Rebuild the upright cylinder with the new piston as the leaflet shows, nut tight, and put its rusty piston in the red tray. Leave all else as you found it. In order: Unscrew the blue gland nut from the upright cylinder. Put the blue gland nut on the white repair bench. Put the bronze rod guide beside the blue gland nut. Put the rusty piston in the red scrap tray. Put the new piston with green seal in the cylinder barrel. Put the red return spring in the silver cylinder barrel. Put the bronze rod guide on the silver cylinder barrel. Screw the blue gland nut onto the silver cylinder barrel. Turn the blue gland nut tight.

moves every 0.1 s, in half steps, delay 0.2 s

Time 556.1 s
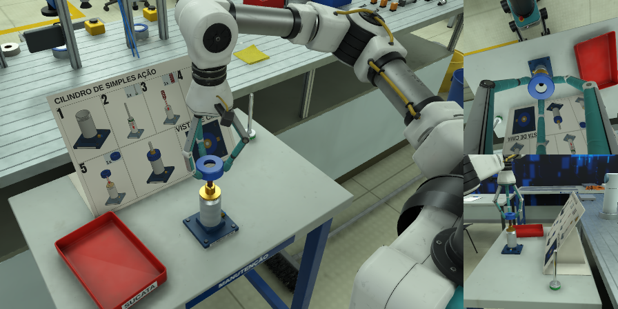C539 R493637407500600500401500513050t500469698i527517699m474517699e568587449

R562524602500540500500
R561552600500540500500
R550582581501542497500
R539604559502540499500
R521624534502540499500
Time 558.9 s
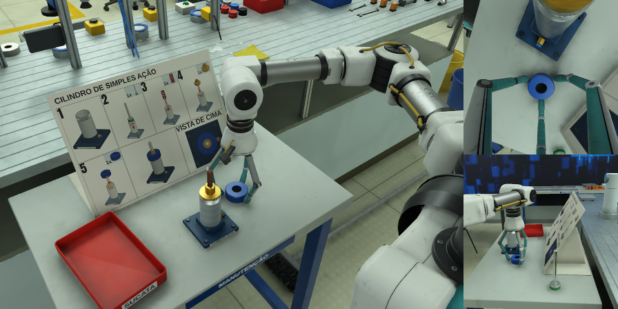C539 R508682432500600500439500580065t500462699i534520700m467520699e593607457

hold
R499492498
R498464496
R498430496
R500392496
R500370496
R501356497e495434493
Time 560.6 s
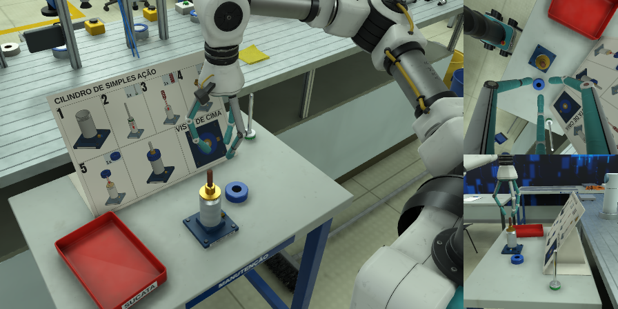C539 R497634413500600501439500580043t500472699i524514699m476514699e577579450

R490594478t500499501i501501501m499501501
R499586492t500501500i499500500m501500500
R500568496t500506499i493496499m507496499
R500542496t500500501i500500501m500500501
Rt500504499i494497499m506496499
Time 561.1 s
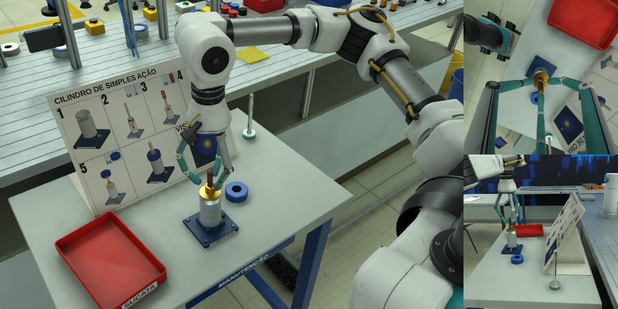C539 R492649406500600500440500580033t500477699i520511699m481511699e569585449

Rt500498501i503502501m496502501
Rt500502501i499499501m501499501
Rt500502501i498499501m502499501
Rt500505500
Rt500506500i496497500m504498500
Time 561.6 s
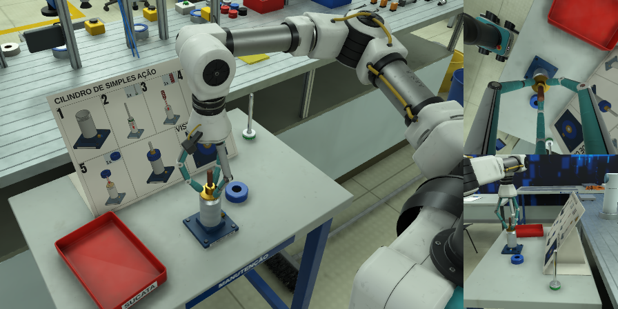C539 R492653406500600500439500580027t500479700i517510699m483510700e569588450

Rt500503499i497498499m504498499
Rt500506498i492495497m509495497
Rt500508496i488494495m512493495
Rt500508497m512493495
Ri489494496m512493495
Ri489494496
Rt500508497m513493495
Ri488494495
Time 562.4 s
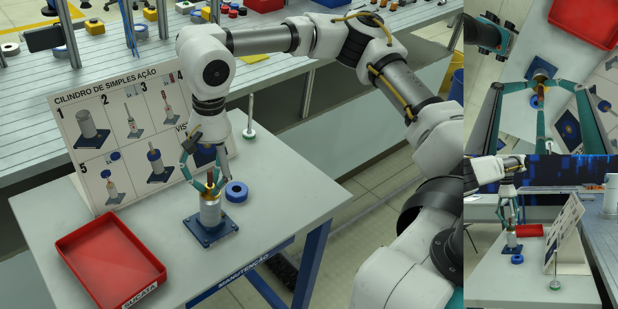C539 R492654406500600500439500580016t500485698i513507699m487507699e569588450

hold
R501482497t500509498i487493495m514492495
R501454497m514492494e505478496
R500424496t500509497i486493495e505460491
R500402496t500510497m515492494
R498396496t500511496i485492494m516491493
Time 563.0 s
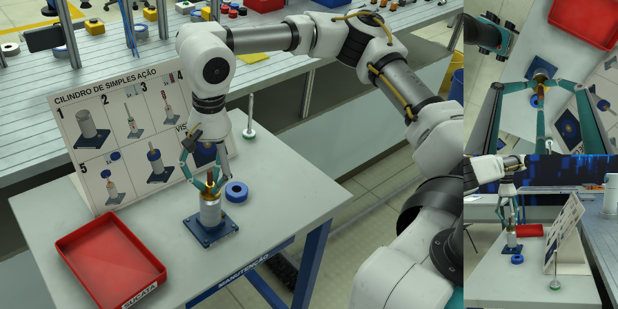C539 R493651406500600500439500580016t500485699i512507699m487507699e569587450

R499398498
R512410502i484492494
R530430509
R555460522
R586492537e591508528
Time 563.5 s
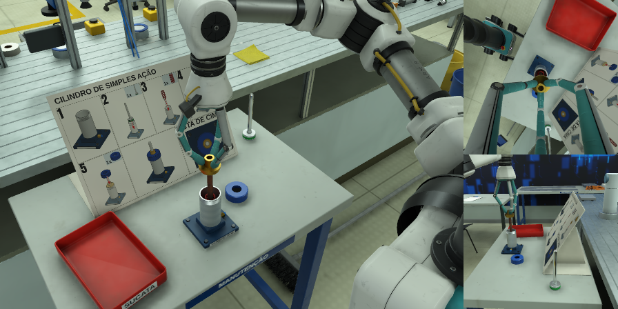C539 R493633406500600500439500580016t500486698i512507699m488507699e569577447

R607522545
R617546549
R609570544
R590594537
R563614525e580566519
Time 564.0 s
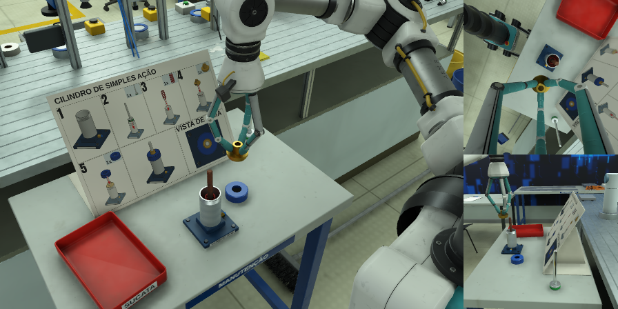C539 R509632414499600500439499580016t500486698i512507699m488507699e587579452

R539628514e552566514
R519636505e533564512
R509640500e519564509
R504630498e514556507
R501610497e509548505
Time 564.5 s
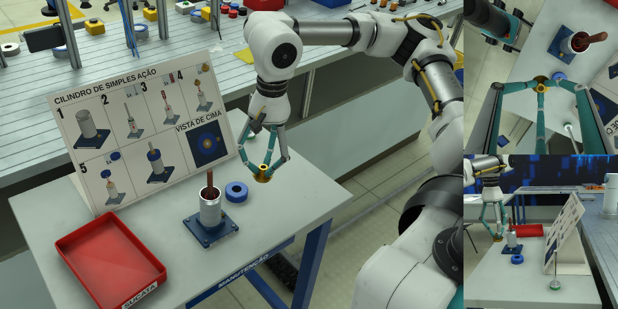C539 R522655420500600500440500580016t500486698i512507699m488507699e601592456

R500584496e506540504
R500560496
R501538497
R501520497
hold
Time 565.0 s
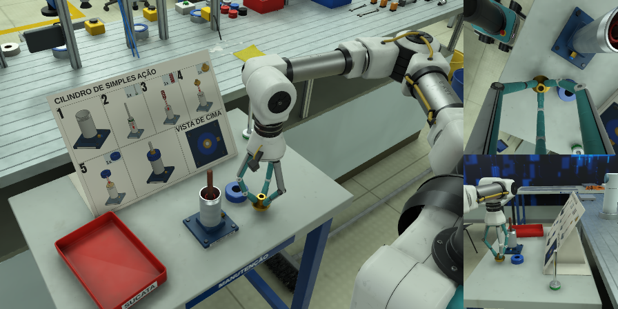C539 R522676420500600500439500580016t500486698i512507699m488507699e602601457

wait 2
Rt500507498i488494495m513494495
Rt500502500i496498499m504498499
Rt500499500i501500500m499500500
Rt500499500i501501500m499501500
Rt500498500i501501500m499501500
Rt500498500i502501500m498501500
Rt500496500i503502500m497502500
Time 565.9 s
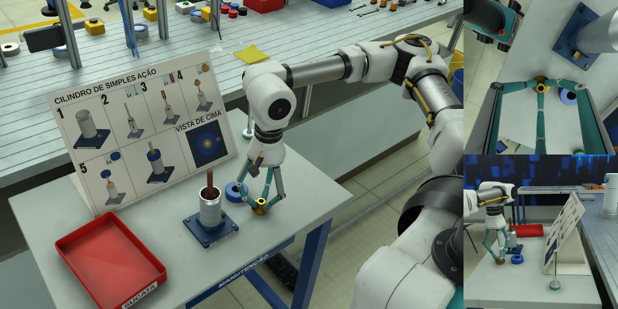C539 R522679420500600500439500580021t500483699i514508699m486508699e602603457

Rt500498500i503502500m496502500
Rt500498500i503502500
Rt500498500m498501500
Ri502501500
hold
R498492496
R498464496
R498430496
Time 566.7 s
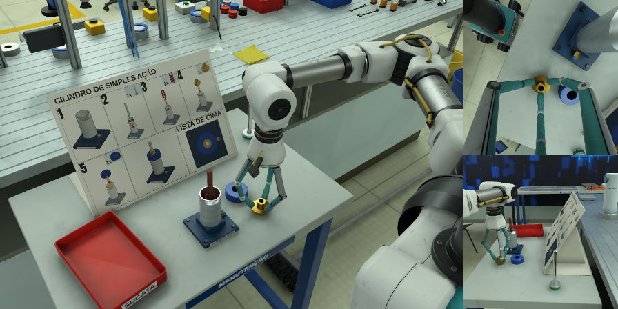C539 R522679420500600500439500580031t500478699i519511699m481511699e602603457

R499394498
R500372496
R500358496e500440491
R497354493t500501500i499499500m502499500e495432489
R481356486i498499499m503499499
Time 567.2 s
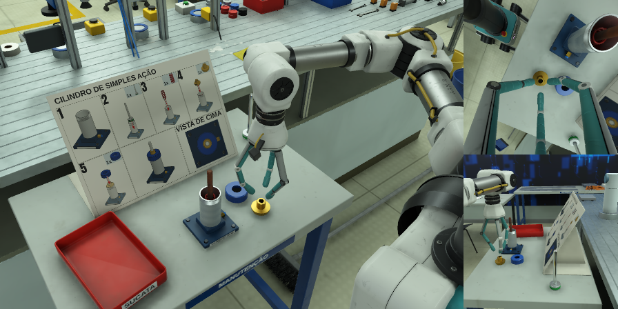C539 R522665420500600500440500580031t500478699i519511699m481511699e602597457

R460366478t500505499i492495498m508495498
R429392463t500499500i501500500m500500501
R402422451t500503499i496497499m505497499
R383456442t500499501i502501502m497502501e375460469
R376484441t500503500i496498500m504498499
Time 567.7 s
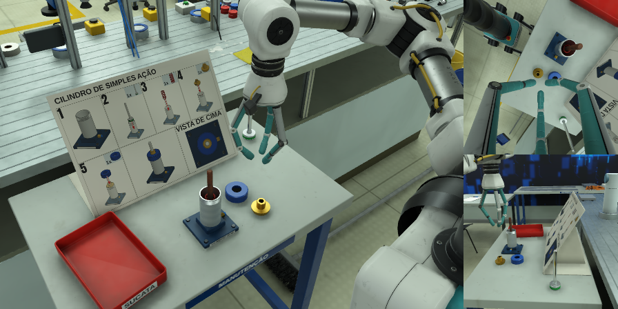C539 R517638417500600500439500580021t500481698i515508698m486508698e595584454

R394518448t500507498i490495497m509495497
R422550460t500499501i501501501m497501501
R455576476
R477588488t500496502m493504502
R493582494i502501500
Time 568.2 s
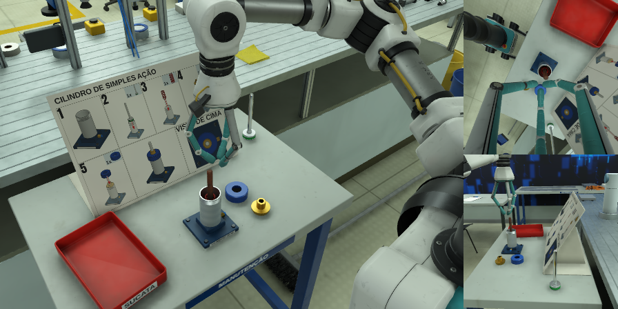C539 R495636407501600500440500580011t500486698i509506697m491505697e571579448

R498568496
R501542497
R501520497
hold
Rt500503500i498499500m502499500
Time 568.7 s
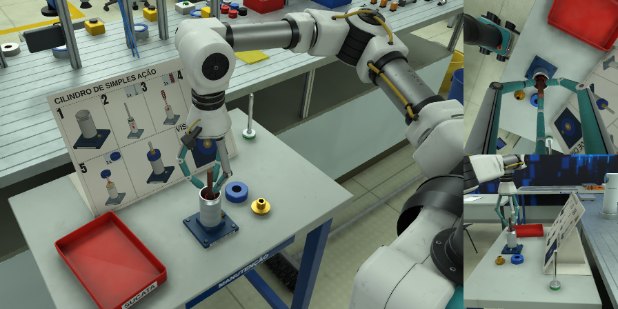C539 R492651406500600500439500580024t500481700i516509699m484509699e569587449

Rt500505500i493496500m507496500
Rt500505500i496498500m504498500
Rt500505500i496498500m504498500
Rt500505500i497498500m503498500
Rt500504498i495497498m505497498
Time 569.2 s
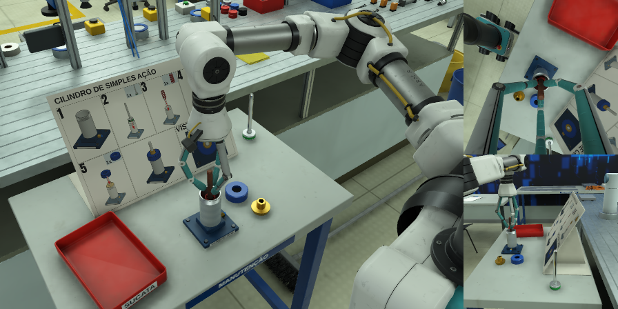C539 R493652406500600500439500580013t500486700i511506699m489506699e569587450

Rt500508497i489493496m511494496
Rt500512495i483490493m517490493
hold
Ri484491493
hold
hold
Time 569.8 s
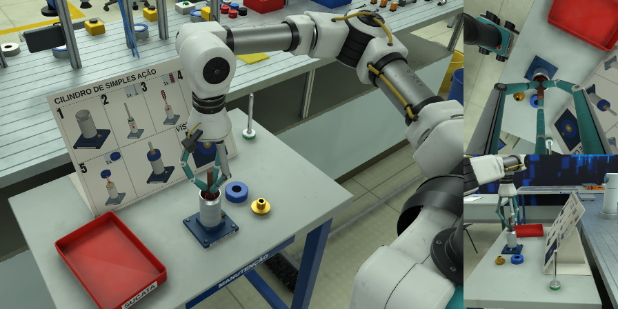C539 R493653406500600500439500580007t500490699i509505699m492505699e569588450

R500468496e503482497
R498438496e501470493
R498408496e504456489
R500394496e503454488
R500392496e503452486
R498396494e496452482
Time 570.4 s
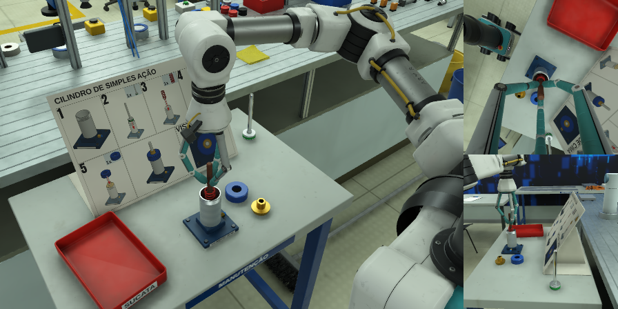C539 R492645406500600500439500580007t500490699i509505699m492504699e569583449

R481410486
R461428476
R432456460
R407480447
R390496437
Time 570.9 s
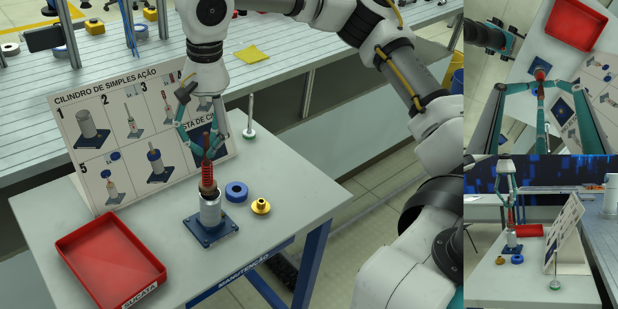C539 R490626405500600500439500580007t500490699i509505699m492504699e566574444

R381504432
R378506431
R380510430
R386520434e408508418
R395538439e416518423
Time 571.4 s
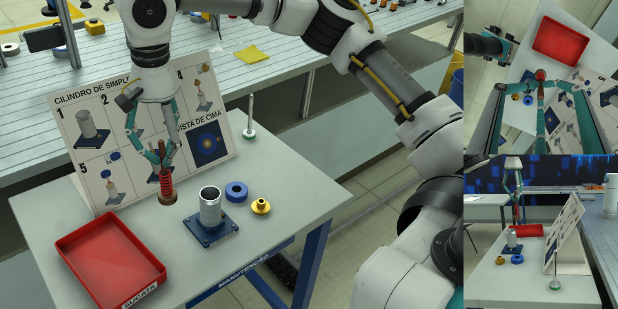C539 R469625393501600500440501580007t500490699i509505699m492504699e546572431

R416562452e434532444
R441582465e451546467
R467586479e470544491
R485578491
R496554495
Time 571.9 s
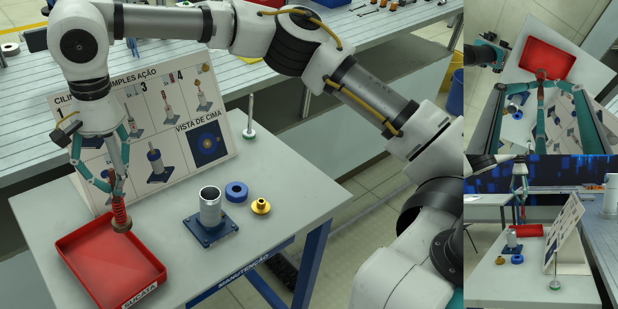C539 R449634382501600500439500580007t500490699i508505699m492504699e529576417

R500530496i485490493m516491493
hold
hold
hold
hold
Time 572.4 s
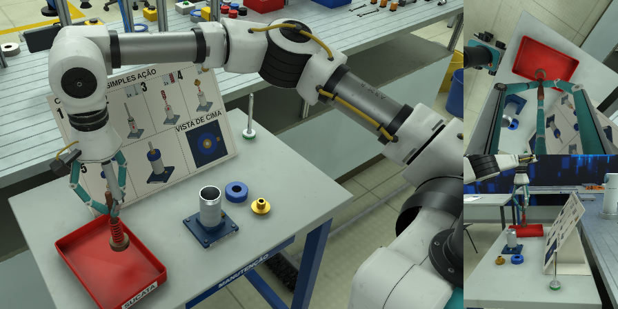C539 R447645381500600500439500580007t500490699i509505699m492504699e528582418

R501522497
R501544497
R501560497
R501558497
R501546497
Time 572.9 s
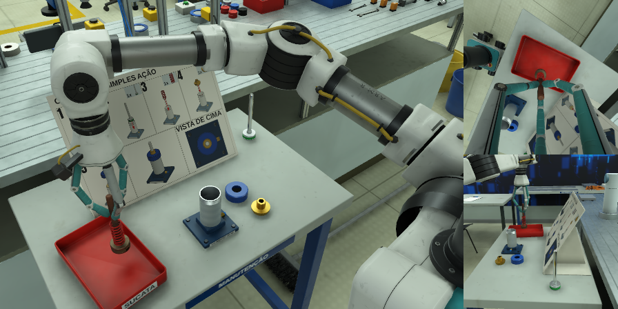C539 R447648381500600500439500580007t500490699i509505699m492504699e528583419

R500534496
R501520497
hold
R501502497
hold
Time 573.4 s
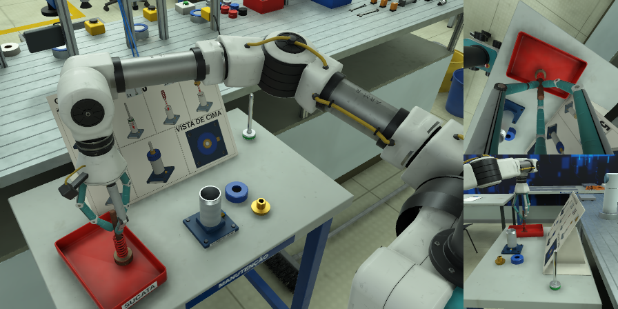C539 R447658381500600500439500580007t500490699i509505699m492504699e527588420

hold
Rt500505498i492495497m508495497
Rt500501500i500500501m500500501
Rt500499500i501501500m499501500
Rt500499500i501501500m499501500
Rt500498499i502501499m498501499
Rt500498500m498501500
Rt500493500i505503500m494504500
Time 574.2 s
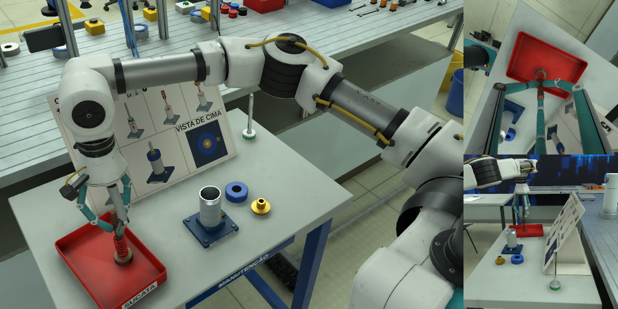C539 R447658382500600500439500580011t500488699i510506699m490505699e527588420

Rt500494501i505503501
hold
Rm498501500
Ri501501500
hold
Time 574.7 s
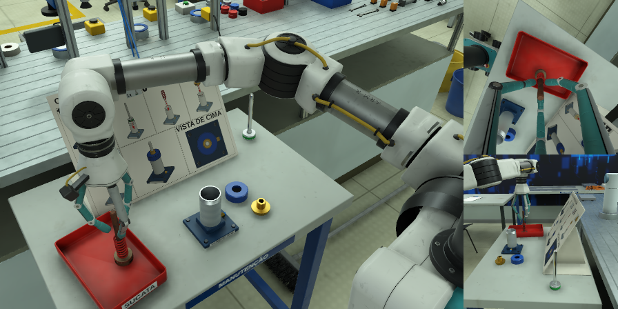C539 R447658381500600500439500580025t500481699i516509700m484509699e528588420

R499480498
R498450496500504500500
R500416496500506500500
R501386497500508500500
R508382508500508500500t500499500i501501500m499501500
R521398528502510499500
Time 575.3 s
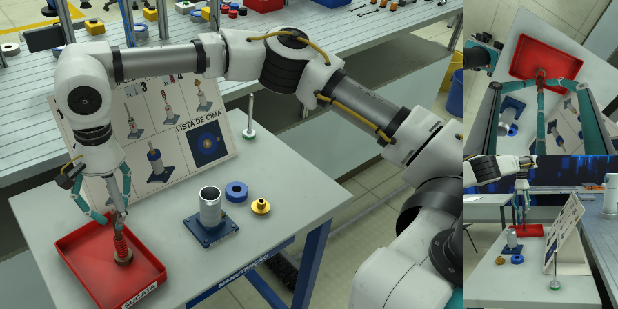C539 R447650382500600500441500581026t500481699i517510700m483509699e528585420

R537428556502510499500
R554458583500512500500
R567480604500512500500
R574492616500512500500
R578496619499512498500e584502573
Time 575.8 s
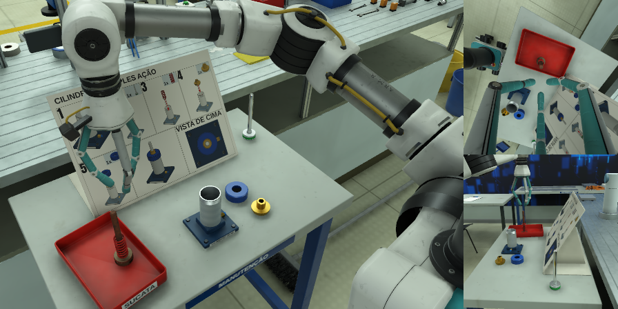C539 R453634391500600500447499585028t500480699i518510700m482510699e534577422

R578496619499514498500
R577498617501514497500
R577498617502514499500
R577498617502514499500
R575496618500514500500
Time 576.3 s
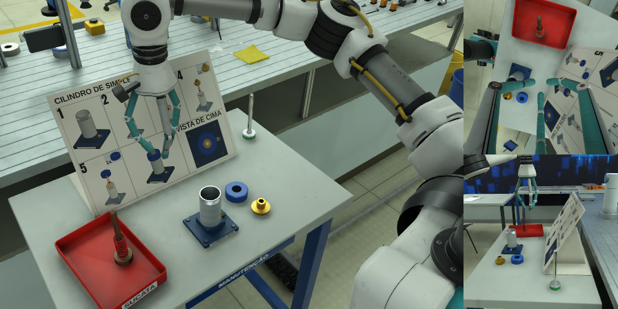C539 R468634416500600500455500589028t500480699i518510700m482510699e551577438

R575496618500514500500
R575498618500514500500
R577498617501514497500e578508529
R577498617501514497500e574506525
R578496619502512499500
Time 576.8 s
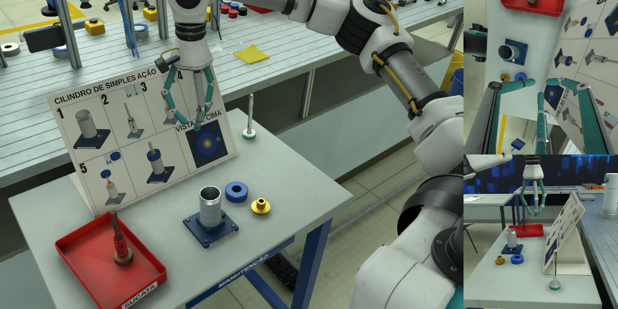C539 R484633440499600500464500593028t500480699i518510700m482510699e569579447

R576496620502512499500
R578496619502512499500
R577498617500514500500
R577498617500512500500
R577498617502512499500
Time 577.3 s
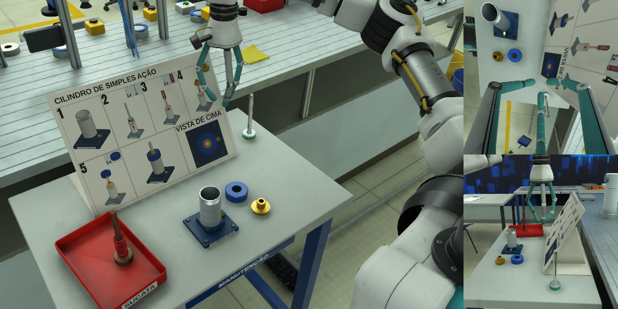C539 R499633465500600500472500596028t500480699i518510700m482510699e584581452

R573502612502510499500
R566512602502510499500
R552526580502510499500
R532540549502510499500
R517540523
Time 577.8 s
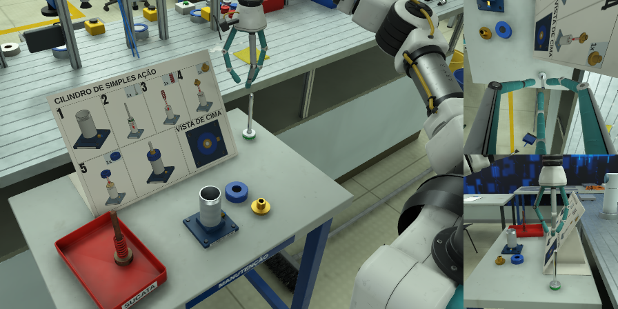C539 R514635488500600500480500598028t500480699i518510700m482510699e593583454

R507528506
R502514499
hold
hold
hold
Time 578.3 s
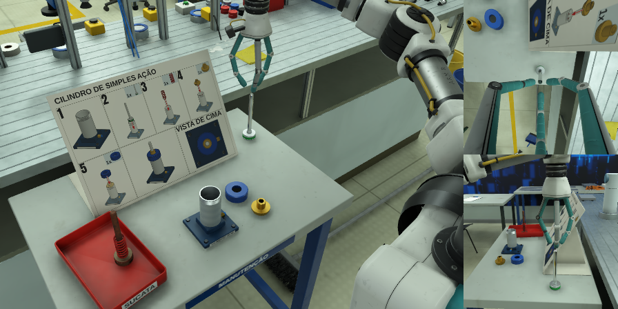C539 R517641493500600500484500599028t500480699i518510700m482510699e596587455

hold
R499522494t500501500i498498499m501499500e503510503
R499548494t500506498i492495497m507496498e509520505
R499572494500502500500t500501500i498499500m501499500e511528506
R500580496t500505498i493496498m506496498
R500572496t500498501i503502501m498501501
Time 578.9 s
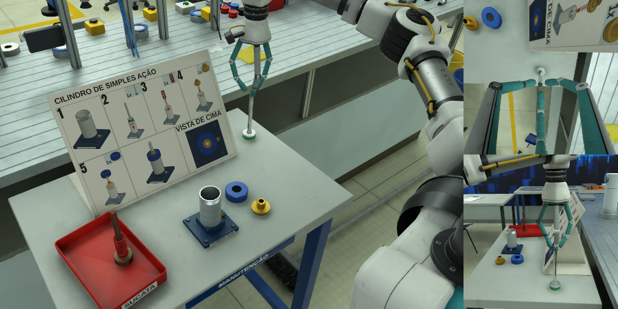C539 R517646493500600500484500599019t500483698i513507698m486508698e596588455

R501558497i503502501m498501501
R499536498
hold
R500504496
Rt500502500i498499500m502499500
